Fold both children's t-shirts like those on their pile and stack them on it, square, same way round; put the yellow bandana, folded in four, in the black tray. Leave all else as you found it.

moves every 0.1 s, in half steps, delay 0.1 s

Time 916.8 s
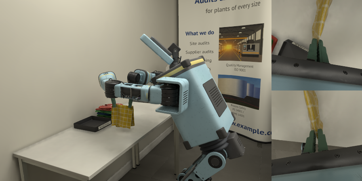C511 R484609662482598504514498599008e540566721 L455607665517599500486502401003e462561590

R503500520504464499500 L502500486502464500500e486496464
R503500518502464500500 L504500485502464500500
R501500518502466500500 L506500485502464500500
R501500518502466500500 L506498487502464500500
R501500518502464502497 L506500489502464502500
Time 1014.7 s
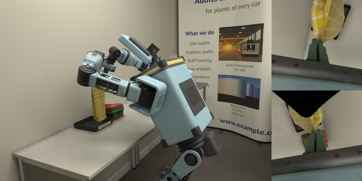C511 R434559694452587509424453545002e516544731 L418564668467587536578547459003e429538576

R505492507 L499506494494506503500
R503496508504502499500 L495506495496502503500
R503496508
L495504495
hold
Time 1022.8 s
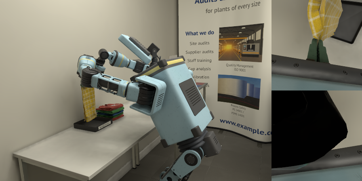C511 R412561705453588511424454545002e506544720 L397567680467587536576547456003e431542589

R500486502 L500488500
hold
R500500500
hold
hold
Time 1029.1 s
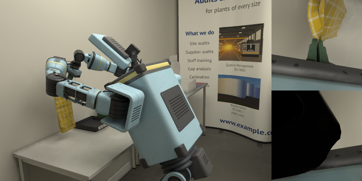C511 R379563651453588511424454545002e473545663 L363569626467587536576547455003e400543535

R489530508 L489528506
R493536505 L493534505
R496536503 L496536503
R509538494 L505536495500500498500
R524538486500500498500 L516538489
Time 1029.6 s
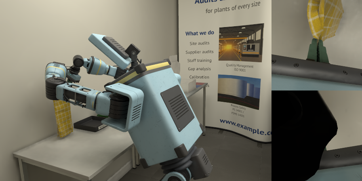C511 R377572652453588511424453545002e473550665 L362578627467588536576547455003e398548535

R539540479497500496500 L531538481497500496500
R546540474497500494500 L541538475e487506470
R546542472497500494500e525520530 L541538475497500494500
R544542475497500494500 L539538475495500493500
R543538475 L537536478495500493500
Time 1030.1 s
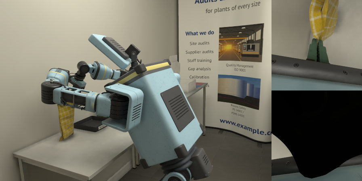C511 R389583645456589510423457546002e479556673 L372588621471590534578543454003e395550528

R543544477497500494500 L537542478495500493500
R541538477 L537536478497500494500
R543540475497500496500 L539536475497500494500
R543540475497500496500 L539538475495500493500
R543540475497498494500 L537538478495500493500
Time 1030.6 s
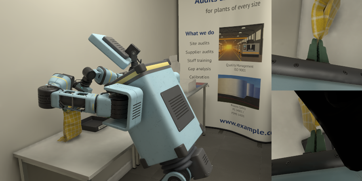C511 R400594639459591508421460547002e483563678 L382598615476592530580536453003e394555522

R541540477 L537538478495500493500
R541542477499500496500 L537538478495500493500
R541540477497500496500 L535538478497500494500
R541540477497500496500e514516510 L535538478497500494500
R541542477497500496500 L537538478497500494500
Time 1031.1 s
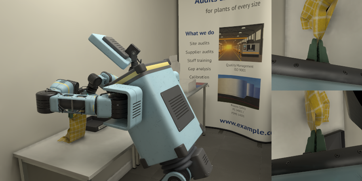C511 R411605632461592506420463547002e487569681 L392609609482594527582530452003e393560519

R541542477499500496500 L537538478495500495500
R541542477499500496500 L535540478495500495500
R541542477497500496500 L535540478497500494500
R539542477497500496500 L535540478497500494500
R539544477499500496500 L535540478497500494500e498512490
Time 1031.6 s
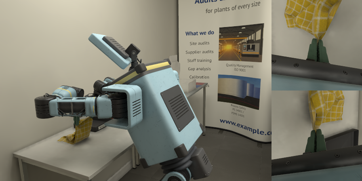C511 R421616626464593505419466548002e490576683 L402619604487596524584524451003e392566516

R541542477499500496500 L535540478495500495500
R541542477497500496500 L537538478495500495500
R541540477497500496500 L537538478497500494500
R541542477499500496500e506518499 L535538478497500494500
R539542477501500496500 L535538478495500495500
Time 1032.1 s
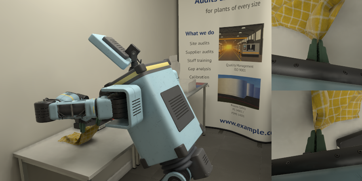C511 R432628620466594504418469548002e492582683 L412630598492597522585518450003e392570514

R539542477501500496500 L535538478493500495500
R541544477499500496500 L537540478493500495500
R541542477499500496500 L537540478493500495500
R539540479501502496500 L537538478493500495500
R537536480 L533532480493500495500
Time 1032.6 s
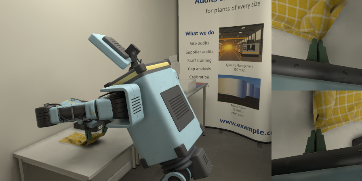C511 R443639614469595504418471549002e493590681 L422640592496599516586511450003e393576514

R533534480501500496500 L531528481493500495500
R532530483 L529524481495500497500
R528526483 L527520481495498497500
R526522486502500498500 L524514484494498499500e501504508
R522518488501500496500 L522512486494500499500e502502512
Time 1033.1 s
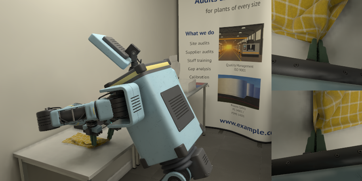C511 R451647609471596505417472548002e493596679 L429646587500599511586506450003e393580515

R519516491 L518510489496500499500e501502508
R515514492500502498500 L515508492496500499500
R511508494 L511504494
R506504497
L502502498
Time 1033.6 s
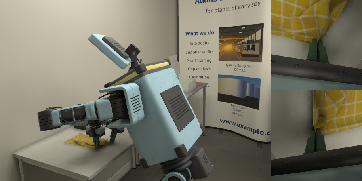C511 R454650607473596506417473549002e493598677 L433648585500600508586504450003e394581517

hold
hold
R502502500500500498509
hold
hold
hold
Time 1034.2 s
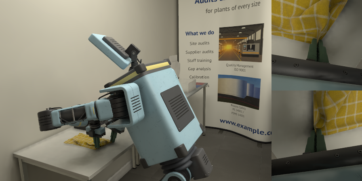C511 R454650607473596506417474549003e493598677 L433648585500600508586504450003e394581517

R500500502
R501500504
R503500506
R503500506
R503500506
R503500508
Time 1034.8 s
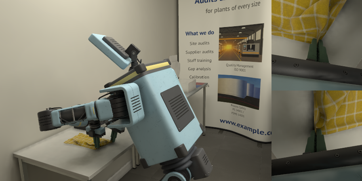C511 R455650608473596505417474549003e494598678 L433648585500600508586504450003e394581517

R505500507
R505500507
R505502507
R505502507
hold
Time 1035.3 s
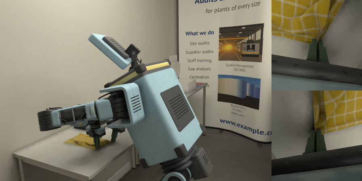C511 R456650609473596505417474549003e496598679 L433648585501600508586504449003e394581517

R503500504
R503500504
hold
hold
hold
R500500502500500500533
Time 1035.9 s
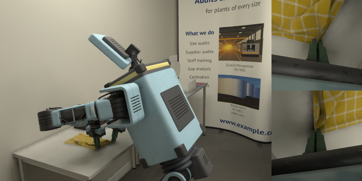C511 R456650610473596505417474549003e496598680 L433648585501600508586504449003e394581517

hold
hold
hold
R500500498
hold
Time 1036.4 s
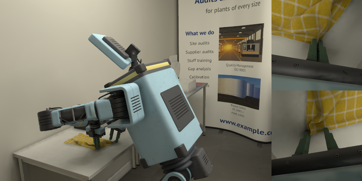C511 R456650610473596505417474549036e496598680 L433648585500600508586504450003e394581517

R502500498
R504498497500500498500e496492501
R506496497497498496500
R507496495495498495500
R509496492495500495500
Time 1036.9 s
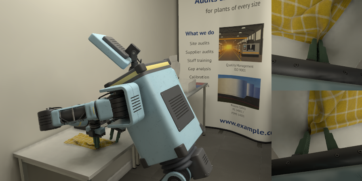C511 R457649609475597503416477549036e496596680 L433648585500600508586504450003e394581517

R505494493493500495500
R501492496493500493500
R499492496493500493500
R497492496493500493500
R495492497493500493500
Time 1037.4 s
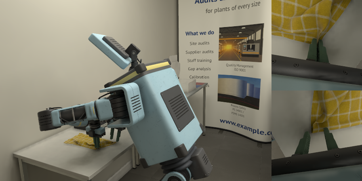C511 R457647608481598497415485550036e496596681 L433648585500600508586504450003e394581517

R493492497493500493500
R493492497493500493500
R493492497493500493500
R493494495493500493500
R491494495493500493500
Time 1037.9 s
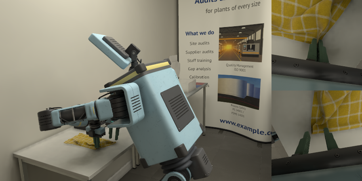C511 R456645607488599491414494551036e496595681 L433648585500600508586504450003e394581517

R487494496493500493500
R487496496493500493500
R487498496493500495500
R489498496493500497500
R491498497495500497500
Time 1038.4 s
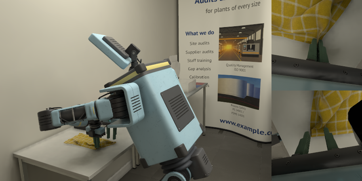C511 R453644606493598484414502551036e496594681 L433648585500600508586504450003e394581517

hold
hold
hold
R500502500
R500506500502500500500
R502510498
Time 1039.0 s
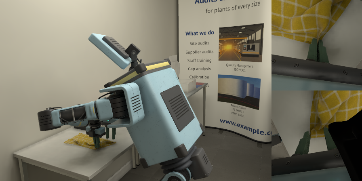C511 R452645606494598484414503551036e495595681 L433648585500600508586504450003e394581517

R501512496504498497500
R501514496
R499514496504500497500
R500514498
R497514496
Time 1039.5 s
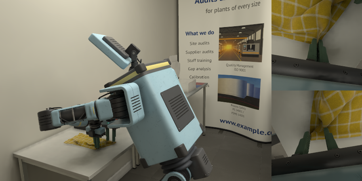C511 R452648605496599486414503551036e494596679 L433648585500600508586504450003e394581517

R497514496502500500500
R497512494
R497510496502500498500
R498506498
hold
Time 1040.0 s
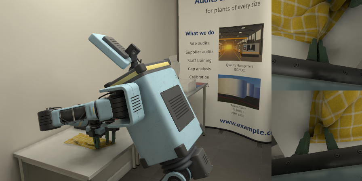C511 R451651604497599488414504551036e492598677 L433648585500600508586504450003e394581517

hold
R500502498
hold
R500502500
hold
hold
R500504500
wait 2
R500504502500500500500 L500500500
R503504504
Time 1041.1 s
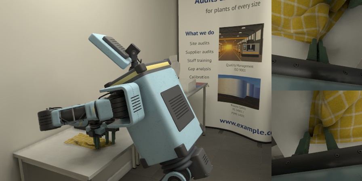C511 R451651603497599488414503551035e492598677 L433648585500600508586504450003e394581517

R503504506
R505504507
R506504509
R506504509
R506504509
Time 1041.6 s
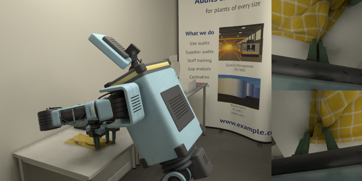C511 R452652605496599488414503550035e494598678 L433648585500600508586504450003e394581517

R508504509
R508504509
R508504509
R506504509
R505504507
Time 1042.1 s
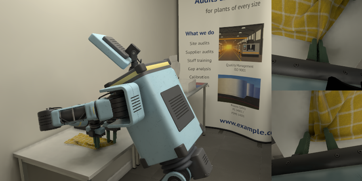C511 R453652607496599488414503550036e496597680 L433648585500600508586504450003e394581517

R505504507
hold
R503504504
hold
hold
hold
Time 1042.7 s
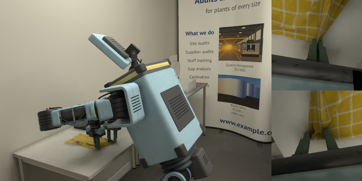C511 R454652608496599488414503550036e497597680 L433648585500600508586504450003e394581517

R503504504
R505504505
R507504505
R507504507
R507504507
R507504507
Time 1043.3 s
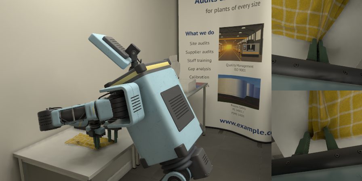C511 R455652609496599488414503550036e498597681 L433648585500600508586504450003e394581517

R507504507
R507504507
R507502507
hold
R503504504
